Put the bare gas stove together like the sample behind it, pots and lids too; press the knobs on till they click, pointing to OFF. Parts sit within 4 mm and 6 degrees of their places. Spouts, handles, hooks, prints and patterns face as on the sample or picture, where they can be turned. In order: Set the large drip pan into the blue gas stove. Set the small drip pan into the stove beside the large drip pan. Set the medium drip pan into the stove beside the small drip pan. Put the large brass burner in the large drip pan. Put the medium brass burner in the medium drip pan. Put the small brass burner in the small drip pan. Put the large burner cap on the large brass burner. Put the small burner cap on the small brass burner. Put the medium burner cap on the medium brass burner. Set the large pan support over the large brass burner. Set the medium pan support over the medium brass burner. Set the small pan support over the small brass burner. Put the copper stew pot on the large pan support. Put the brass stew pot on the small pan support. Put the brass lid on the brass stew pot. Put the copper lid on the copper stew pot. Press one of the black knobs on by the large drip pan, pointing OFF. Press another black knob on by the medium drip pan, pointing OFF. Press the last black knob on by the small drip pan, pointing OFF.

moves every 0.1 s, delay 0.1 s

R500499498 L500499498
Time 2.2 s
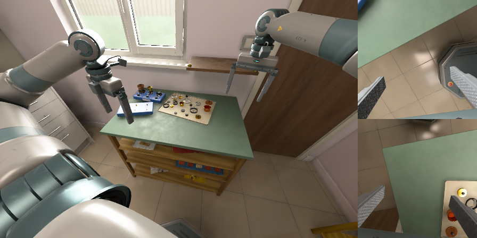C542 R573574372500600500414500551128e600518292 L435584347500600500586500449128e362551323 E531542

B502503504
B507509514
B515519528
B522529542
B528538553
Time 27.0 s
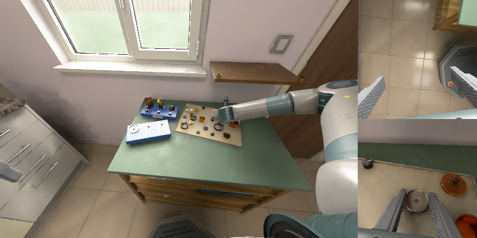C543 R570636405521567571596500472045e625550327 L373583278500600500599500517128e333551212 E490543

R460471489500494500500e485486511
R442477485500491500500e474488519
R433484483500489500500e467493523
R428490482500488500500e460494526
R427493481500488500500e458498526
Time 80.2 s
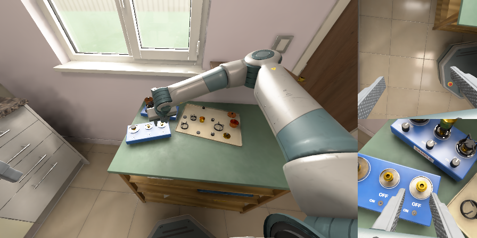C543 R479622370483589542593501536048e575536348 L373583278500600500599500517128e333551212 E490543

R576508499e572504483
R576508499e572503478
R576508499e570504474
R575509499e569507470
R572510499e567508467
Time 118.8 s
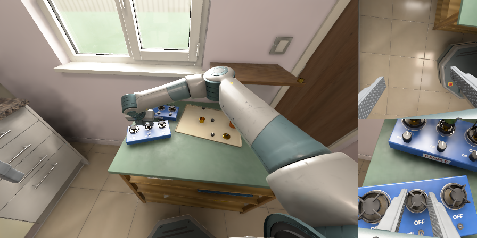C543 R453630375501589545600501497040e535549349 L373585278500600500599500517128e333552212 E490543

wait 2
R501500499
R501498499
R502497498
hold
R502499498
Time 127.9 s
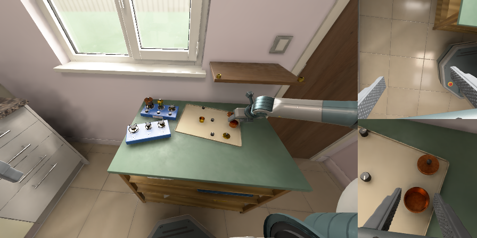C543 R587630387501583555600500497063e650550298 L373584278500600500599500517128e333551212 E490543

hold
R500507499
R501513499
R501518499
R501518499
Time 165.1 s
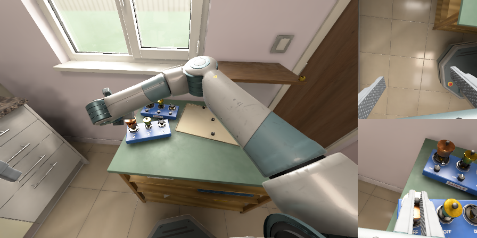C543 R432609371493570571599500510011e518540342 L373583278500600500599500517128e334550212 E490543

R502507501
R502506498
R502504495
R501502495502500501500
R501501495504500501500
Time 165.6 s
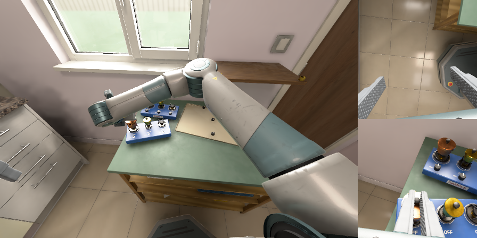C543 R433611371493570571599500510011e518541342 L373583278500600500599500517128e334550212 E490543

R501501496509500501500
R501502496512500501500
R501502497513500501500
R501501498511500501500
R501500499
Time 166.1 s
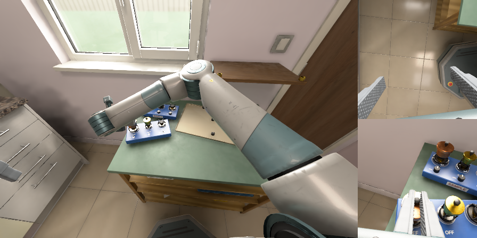C543 R432612370492561579599500510011e514543341 L373583278500600500599500517128e334550212 E490543

R501500501
hold
hold
R501499500
hold
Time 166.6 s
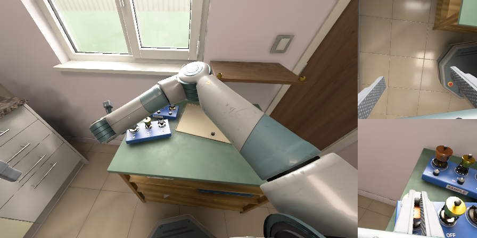C543 R432613370492558581599500510011e514543341 L373583278500600500599500517128e334550212 E490543

hold
R501499499500500500519
hold
R501499499
hold
R502493499
R502482499
R511471499499499500500
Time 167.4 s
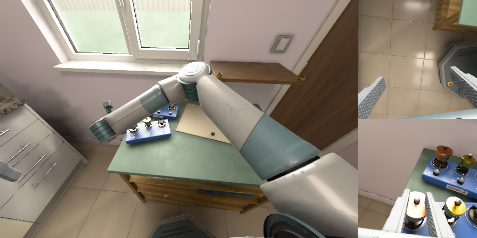C543 R433612370492558581599500510030e514542341 L373583278500600500599500517128e334550212 E490543

R527466499497498500500e529472508
R546473498495497500500
R562486498493497500500
R571501497492496499500
R575511497491496498500e575497516
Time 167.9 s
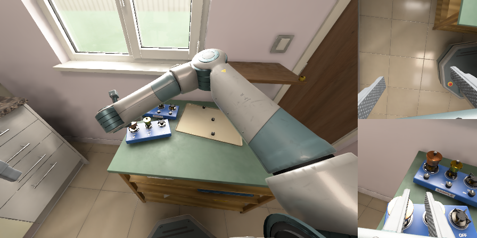C543 R446603370489562578599500514030e532534346 L373582278500600500599500517128e334549212 E490543

R576515496491495498500e578499512
R576517496491495498500e581501508
R576517496491495498500e582502503
R576517496491496498500e582502498
R576517496491496498500e584503493
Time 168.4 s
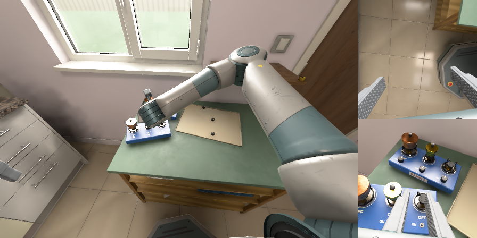C543 R474609369485571569598500520030e563534349 L373583278500600500599500517128e333550212 E490543

R577517496491496498500e585504487
R576517496491496498500e586504482
R577517495491495498500e586504475
R576517495491495497500e585504470
R576517495491495497500e584505464
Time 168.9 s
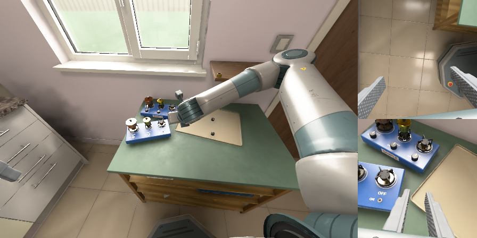C543 R503616368483579560596500526030e597536342 L373583278500600500599500517128e333550212 E490543

R576517496491496497500e581505459
R576517496491496497500e578505454
R576517496491496497500e571505451
R575517496491495497500e566507448
R567518496492496498500e556508452
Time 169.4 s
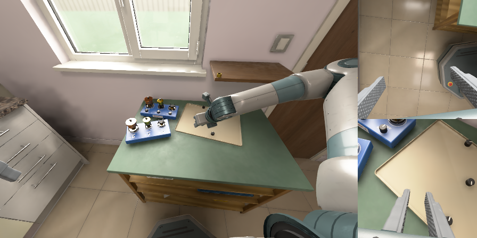C543 R532622367483586549595500532030e626537325 L373582278500600500599500517128e333550212 E490543

R553519497494497498500e541509463
R535517497e524508477
R520512498498499499500
hold
hold
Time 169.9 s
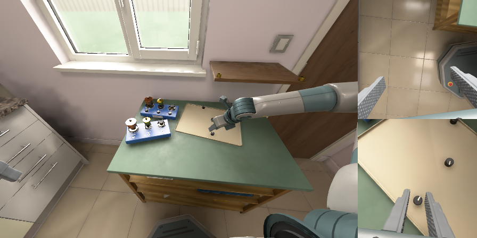C543 R549629366483589542593501536030e637540314 L373583278500600500599500517128e333550212 E490543

hold
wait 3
R499500499
hold
hold
hold
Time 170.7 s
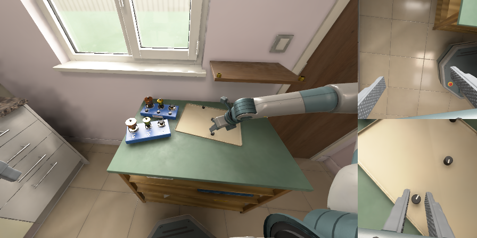C543 R549629366483589542593500536030e637541315 L373583278500600500599500517128e333550212 E490543

hold
R500508500
R499517500
R499523500
R499523500
R500516500
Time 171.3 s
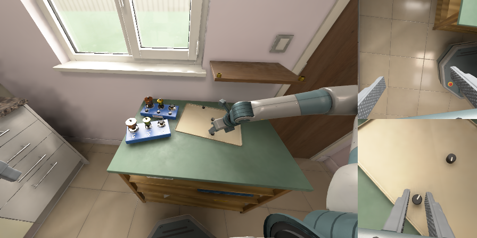C543 R549635366483589542593500536030e636544316 L373583278500600500599500517128e333550212 E490543

R501509499
hold
hold
hold
R501499499500500500470
hold
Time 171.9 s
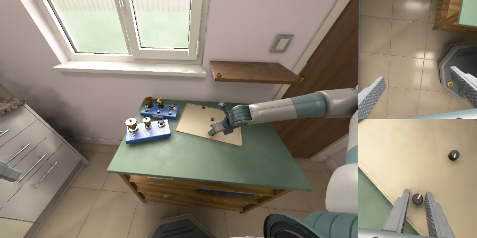C543 R549638366483589542593500536030e636545317 L373583278500600500599500517128e333550212 E490543

hold
hold
R500498500
R500489500
R497478499e498487500
R486466498500499500500e491479506
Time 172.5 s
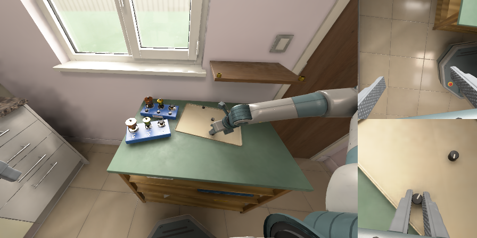C543 R549635366483589542593500536020e636544316 L373582278500600500599500517128e333550212 E490543

R470460496500498500500e479474517
R452466494500497500500e463476531
R439477493500496500500e450480541
R431488492500495500500e440486546
R428494492500495500500e434491546
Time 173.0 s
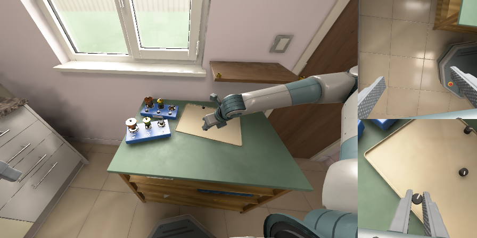C543 R532624365482589541592500539020e623536327 L373583278500600500599500517128e333550212 E490543

R426496491500495500500e433493543
R426496491500495501500e430495538
R426496491500495501500e430498534
R426497491500495501500e428500530
R427497491500495501500e427499525
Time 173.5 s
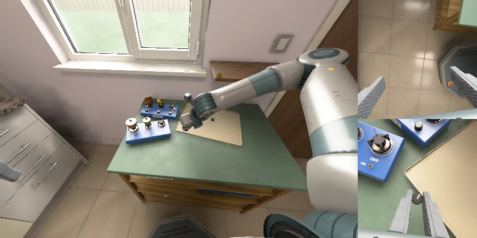C543 R503623362480589540589500545020e596533342 L373583278500600500599500517128e333550212 E490543

R426497491501495501500e426499521
R427497491501495501500e428501517
R427497491500495501500e429503513
R427497491500495500500e428502509
R427498491500495500500e428502505
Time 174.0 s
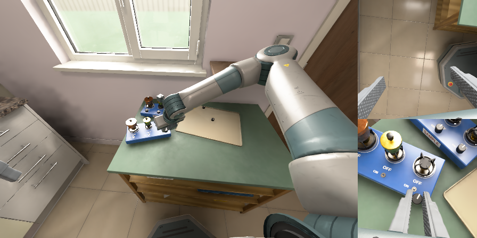C543 R475622359477589539586500551020e568533349 L373583278500600500599500517128e333550212 E490543

R426497491500495501500e431503502
R427497491500495501500e433506499
R428497491500495501500e435507496
R431499492501495501500e436508493
R443504493501496501500
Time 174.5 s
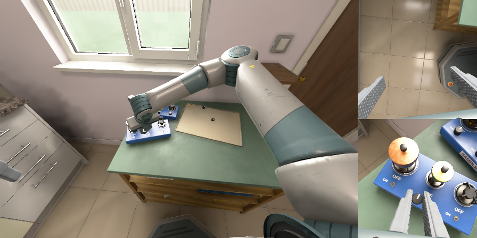C543 R446622356475590537583500556020e542534348 L373583278500600500599500517128e333550212 E490543

R457508494501497501500
R475507496
hold
hold
hold
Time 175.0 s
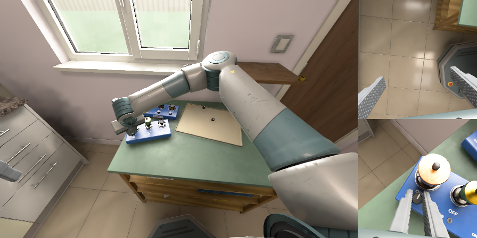C543 R435624354473589537581500558020e532537347 L373583278500600500599500517128e334550212 E490543

hold
R501501498500501500500
R501503498
R501506498
R501509498500501500500
R501511499
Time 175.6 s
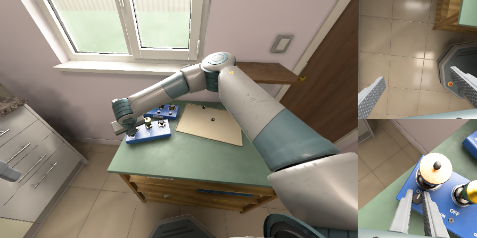C543 R435626354474589537582500558020e532539347 L373583278500600500599500517128e334550212 E490543

R502510499
R502508499
hold
hold
hold
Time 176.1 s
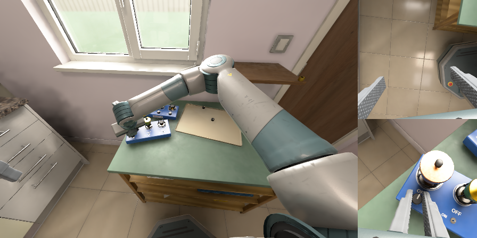C543 R435627354473589538582500557020e531540347 L373583278500600500599500517128e333550212 E490543

hold
R502503499
R502499499
R503498500
hold
R504500500
R503501500
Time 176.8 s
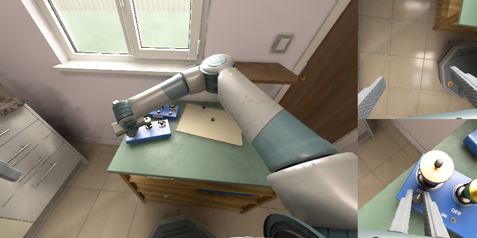C543 R435627354474589537582500557020e532539347 L373583278500600500599500517128e334550212 E490543

R502504499
R501506499
R501506499
hold
hold
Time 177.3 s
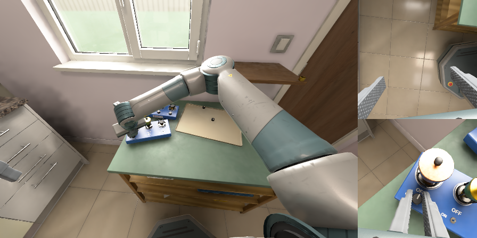C543 R435629354474589537582500557020e532541347 L373583278500600500599500517128e334550212 E490543

hold
R501503500
R500505500
R500508500
R500511500
R500512501
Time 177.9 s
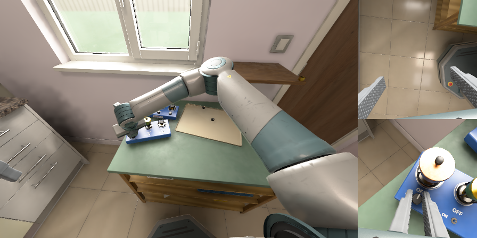C543 R435629355474589537582500557020e531542347 L373583278500600500599500517128e333550212 E490543

R500514501e495506499
Re495505499
hold
R501509500
R501505500
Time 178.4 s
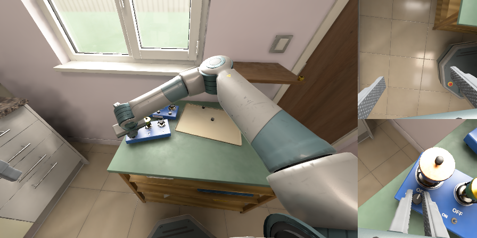C543 R435629355473589538582500557020e530540348 L373582278500600500599500517128e333550213 E490543

R501503499
R501501499
R501500499
hold
hold
R501499499
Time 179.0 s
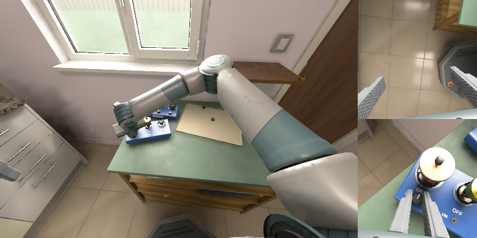C543 R435629354474589537582500557020e531540347 L373582278500600500599500517128e334549212 E490543

R501498499
hold
R501497499
hold
hold
R501497499500500500519
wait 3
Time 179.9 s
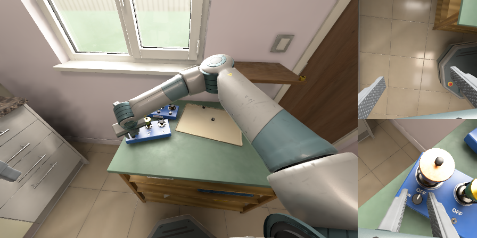C543 R435628354474589537582500557039e531539347 L373582278500600500599500517128e334550212 E490543

R502494500
R503483500
R514474503503502502500
R533471507508506505500
R552477512513509508500
R566487516517512510500e553497508
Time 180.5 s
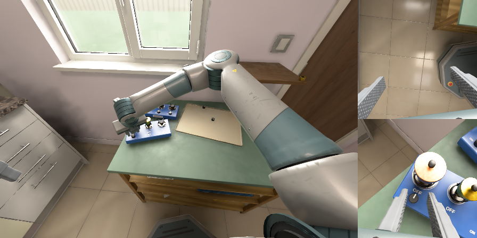C543 R441621356473587542584500555039e539535348 L373582278500600500599500517128e334549212 E490543

R573496517519513511500e552508507
R575501517520514510500e552515507
R576503519519514509500e548521504
R575503523518514508500e548524502
R574503529516515506500e547522500
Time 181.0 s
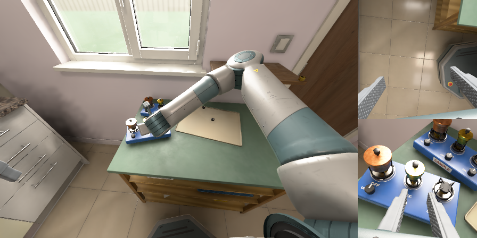C543 R468620363472569566592500539039e560540350 L373583278500600500599500517128e333550212 E490543

R572503536513515504500e549516498
R568502543509516502500e548510496
R564503549505515501500e545505493
R560503553503515500500e543502492
R559503556501515500500e540499491
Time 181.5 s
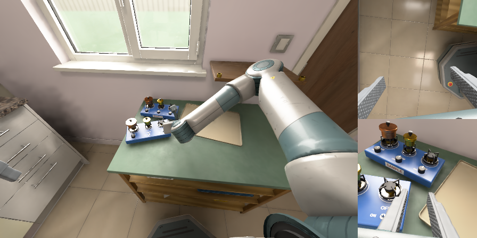C543 R494622378483558580598500520039e579544349 L373583278500600500599500517128e333550212 E490543

R558503556501515500500e537500491
R558502556500515500500e532499491
R558503556500515500500e527499492
R557503556500515500500
R557502556500515500500
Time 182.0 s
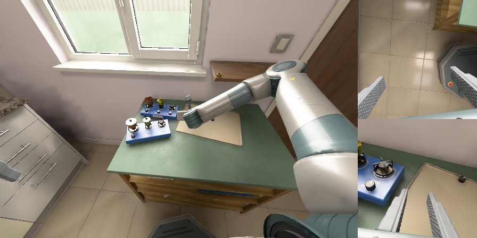C543 R516624401500558582600500500039e591543345 L373583278500600500599500517128e333550212 E490543

R558503556500515500500e517503494
R557503555500515500500e511504496
R557503555501515500500e506505498
R550506548501513500500e504508499
R541510538501511500500e499510501
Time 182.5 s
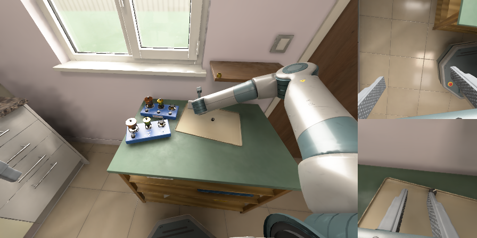C543 R537625423516558580598500480039e597545343 L373583278500600500599500517128e333551212 E490543

R528511525500507500500e499511501
Re498508501
hold
R503500501
hold
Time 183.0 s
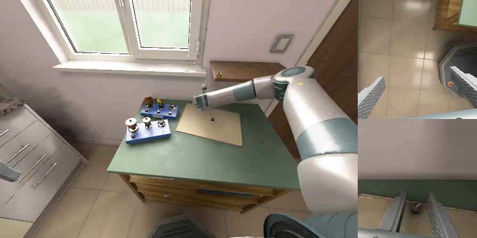C543 R546628431522558578596500473039e597547343 L373582278500600500599500517128e333550212 E490543

hold
R502509500500500500491
R502518500e494511503
R502525499e493515504
R501524499e493515503
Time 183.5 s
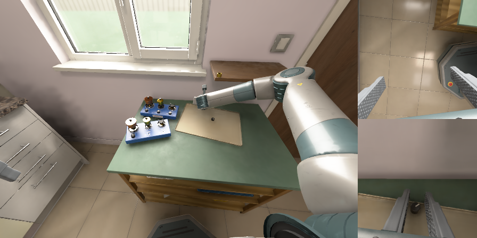C543 R546631431523558578596500472030e596550344 L373583278500600500599500517128e333550212 E490543

R501517499e495512502
Re497509501
hold
hold
hold
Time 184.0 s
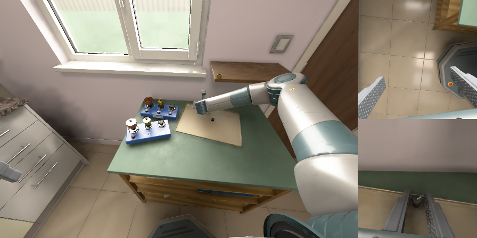C543 R546638431523558579596500473030e595553344 L373584278500600500599500517128e333551212 E490543

hold
hold
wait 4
R502499499500500500471
hold
hold
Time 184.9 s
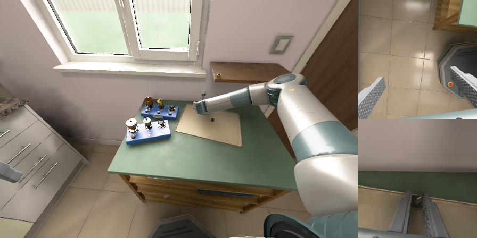C543 R547638431523558578596500473020e595554344 L373584278500600500599500517128e333552212 E490543

hold
R498496497501499501500
R493490493501496501500
R484485485500491500500e507489497
R472483475500485500500e510486496
R462484466500480500500e512485495
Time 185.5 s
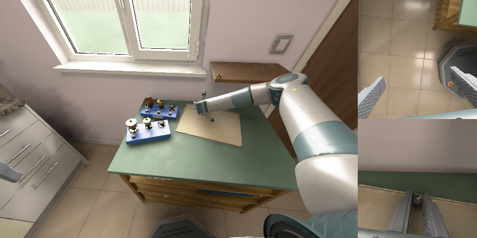C543 R544635429518557580597500478020e597551343 L373584278500600500599500517128e333552212 E490543

R456487460500477500500e511489495
R453490457500475500500e511489495
R452491456500475500500e514498494
R452491455500474500500e516506493
R452491455500474501500e515509493
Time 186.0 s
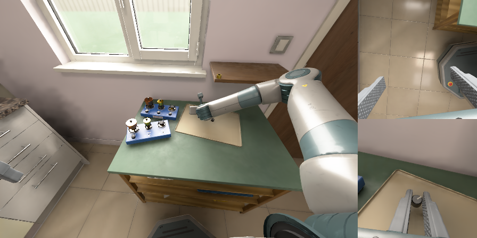C543 R527631414494557582600499508020e602548341 L373584278500600500599500517128e333552212 E490543

R451491454500474501500e519523491 Le500497500
R452490454500474501500e520532489
R452490454500474501500e519535489
R453490454500474501500e513525492
R453490454500474501500e504511497
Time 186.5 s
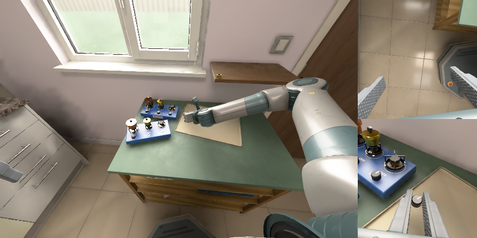C543 R507628396467558574591500541020e609558338 L373584278500600500599500517128e333551212 E490543

R453490453500474500500
R453491452500474500500e498506501
R453491451500474500500e497516500
R454492452500474501500e499526498
R455492452500475501500e496528499
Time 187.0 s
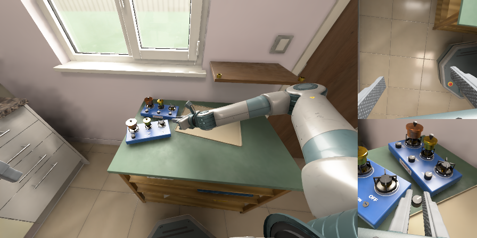C543 R489624378444558559572500570020e609561338 L373583278500600500599500517128e333551212 E490543

R460496458500477501500e493522501
R468501465500482501500
R479505476500487501500
R489504486
hold
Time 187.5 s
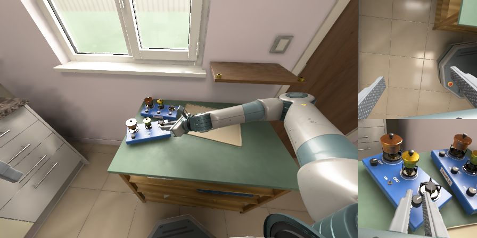C543 R476624364430558542552500586020e606568338 L373584278500600500599500517128e333551212 E490543

hold
hold
hold
R500500499
R499502499500499500500e499508499
R499506499e500515497
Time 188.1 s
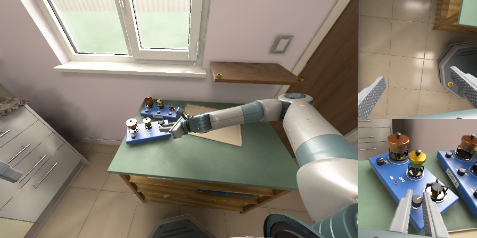C543 R475625363429558541550500587020e606569338 L373584278500600500599500517128e333551212 E490543

R500510499
R501511499
R502510500
R501507499
hold
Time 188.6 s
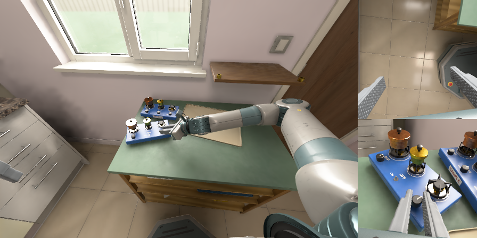C543 R474629363429558540549500587020e606574337 L373584278500600500599500517128e333551212 E490543

hold
hold
R500502499
R500504500e499510498
R500506500e499514497
R499508500e499517496
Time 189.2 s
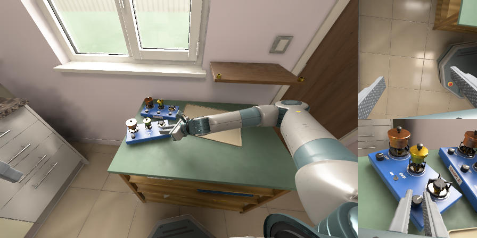C543 R474629364429557540549500587020e606576337 L373584278500600500599500517128e333551212 E490543

R499509500
R499510500
hold
hold
R499507500
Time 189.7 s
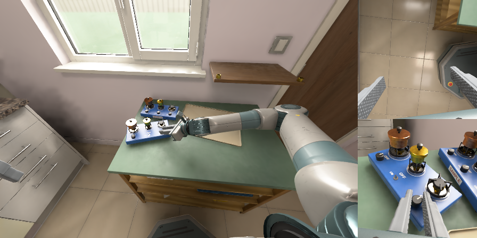C543 R474629364428556541549500587020e606579336 L373584278500600500599500517128e333551212 E490543

R500504500
R500502499
R500501499
hold
R500500499
hold
